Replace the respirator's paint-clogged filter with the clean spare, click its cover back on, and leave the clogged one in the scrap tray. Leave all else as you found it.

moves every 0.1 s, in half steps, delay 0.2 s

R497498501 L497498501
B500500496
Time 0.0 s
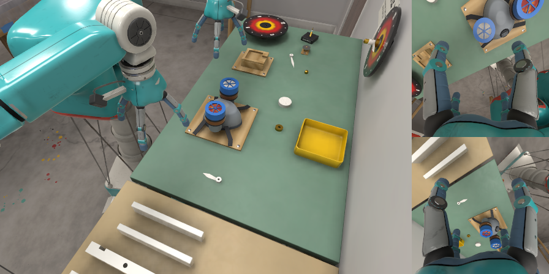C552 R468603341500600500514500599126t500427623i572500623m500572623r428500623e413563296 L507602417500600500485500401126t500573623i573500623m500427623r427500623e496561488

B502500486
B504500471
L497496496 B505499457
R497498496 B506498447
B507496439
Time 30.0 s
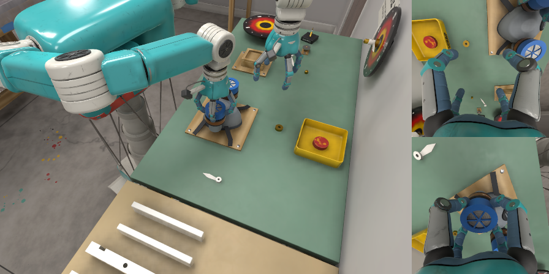C552 R503634376500600497517503599050t500467622i530500622m500531622r466500622e444572337 L545613391500600500403500475100t500557624i556500623m500444623r444500623e542573463

R500518500
hold
hold
R500522500
R500526500
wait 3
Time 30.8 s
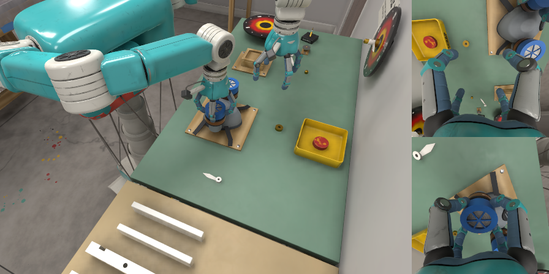C552 R503634376500600497517503598050t500467622i530500621m500531622r466500622e444572337 L545612391500600500403500475100t500557624i556500623m500444623r444500623e542573463

R500512500
R500500500
R500494500
R499492502
hold
hold
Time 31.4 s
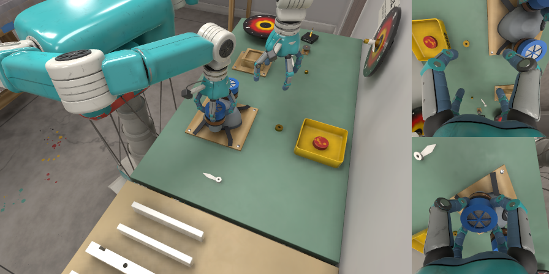C552 R503633376500600497517503599050t500467622i530500622m500531622r466500622e444571337 L545613391500600500403500475100t500557624i556500623m500444623r444500623e542573463

hold
hold
hold
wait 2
R499494502
R499490502
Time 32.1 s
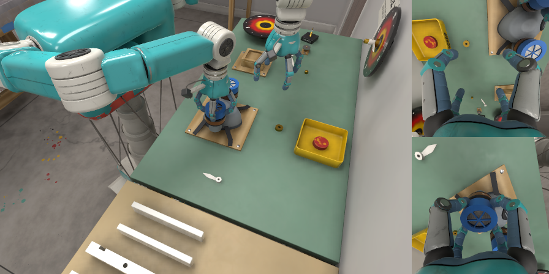C552 R503633376500600497517503599050t500467622i530500622m500531622r466500622e444571337 L545613391500600500403500475100t500557624i556500623m500444623r444500623e542572463

R499484502
R499482502
R497484501
R497486501
hold
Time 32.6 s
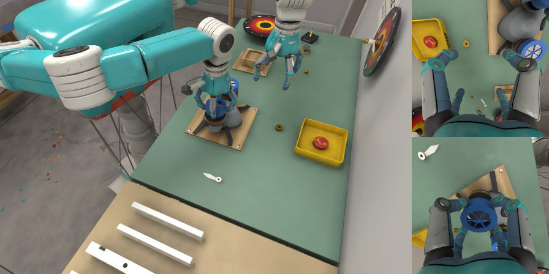C552 R503630376500600497517503599050t500467622i530500622m500531622r466500622e444570337 L545613391500600500403500475100t500557624i556500623m500444623r444500623e542572463

hold
hold
hold
hold
hold
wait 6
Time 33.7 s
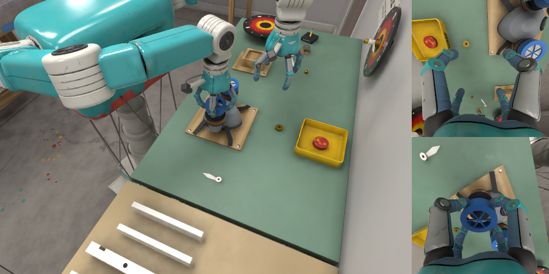C552 R503629376500600497517503599050t500467622i530500622m500531622r466500622e443569337 L545613391500600500403500475100t500557624i556500623m500444623r444500623e542573463

hold
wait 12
R497502501498500499500
R497506501496500498500
R499508502494500504500
R501508503494500508500
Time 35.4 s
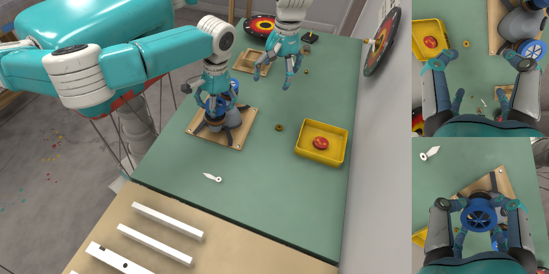C552 R503630376500600496517504598050t500467622i530500622m500531622r466500622e443569337 L545613391500600500403500475100t500557624i556500623m500444623r444500623e542573463

R503508504497500507500
R499506502
R493504497
R489502495
R490502497504500491500
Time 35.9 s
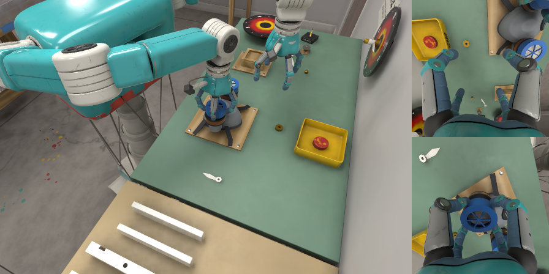C552 R503632376496600493517508598050t500467622i530500622m500531622r466500622e446570340 L545613391500600500403500475100t500557624i556500623m500444623r444500623e542573463

R492504498509500486500
R496508498507500490500
R497512501
R499518502
R500524500
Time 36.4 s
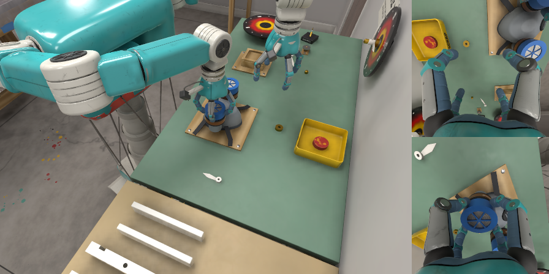C552 R503634376503600497517502599050t500468622i530500622m500532622r466500622e443571335 L545613391500600500403500475100t500557624i556500623m500444623r444500623e542572463

R500532500
R500538500
R500538500
R500538500497500501500
hold
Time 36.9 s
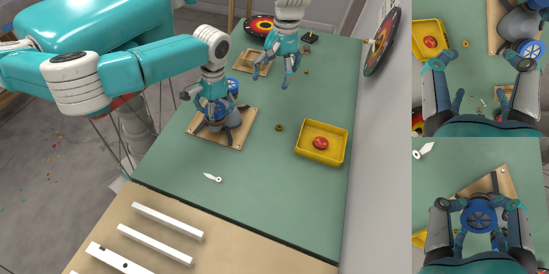C552 R503634376504600498517501599050t500468622i529500621m500531622r466500622e443572335 L545612392500600500403500475100t500557624i556500623m500444623r444500623e542572463

hold
R500542500
R500544500500500504500
hold
hold
R498526499t500531485i460500477m500458475r542500477
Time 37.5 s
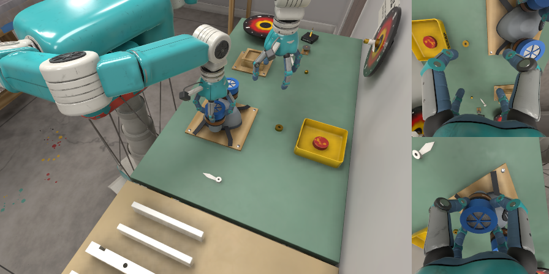C552 R503634376504600498517501599050t500468622i529500621m500531622r466500622e443572335 L544612392500600500403500475100t500557624i556500623m500444623r444500623e542573463

R497510501t500511496i484500495m500483495r517500495
R499502502t500499500i500500501m500500501r500500501
R497498501t500498500i501500500m500501500r499500500
R499494502t500497500i502500500m500502500r498500500
R500492500502500501500t500497500i503500500m500503500r497500500
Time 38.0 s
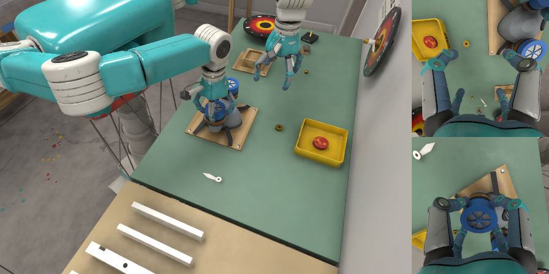C552 R503634376502600498517502599054t500466622i531500622m500533623r464500623e443571335 L545613391500600500403500475100t500557624i556500623m500444623r444500623e542573462

R502480501504500502500t500495500i507500500m500506500r496500500
R502470501503500504500t500497501i507500501
R499466502t500498501r499500500
R499470502501500503500r500500501
R500480500
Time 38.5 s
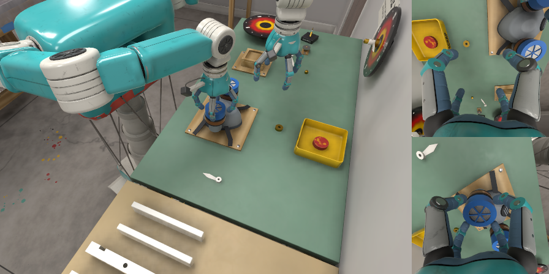C552 R503630376500600499517500599065t500460622i538500622m500539623r460500623e443570336 L545613391500600500403500475100t500557624i556500623m500444623r444500623e542572463

R499490502
hold
hold
R497498501t500504500i496500500m500496500r504500499
Rt500512500i488500500m500488500r512500499
Rt500512500r512500500
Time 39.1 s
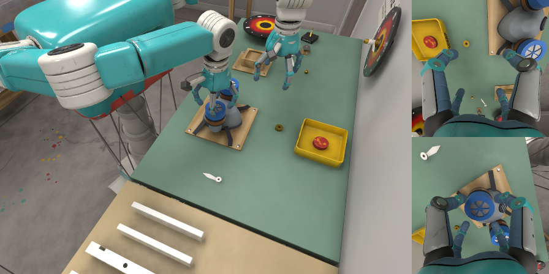C552 R503626376500600500517500599066t500460623i540500623m500540623r460500623e443568337 L545613391500600500403500475100t500557624i556500623m500444623r444500623e542572463

Rt500511500i488500500m500488500r512500500
Rt500505498i492500498m500493498r507500498
Rt500518493i474500489m500475489r525500489
Rt500502499i497500499m500497499r503500499
Rt500511496i484500493m500484494r516500494
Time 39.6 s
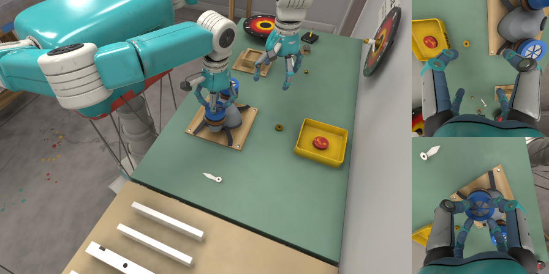C552 R503626376500600500517500599039t500474623i526500623m500527623r473500623e443568337 L545613391500600500403500475100t500557624i556500623m500444623r444500623e542572463

Rt500492504i511500505m500510505r490500505
R499502502
R501506503m500511505
R499512502
R499514502r498500501
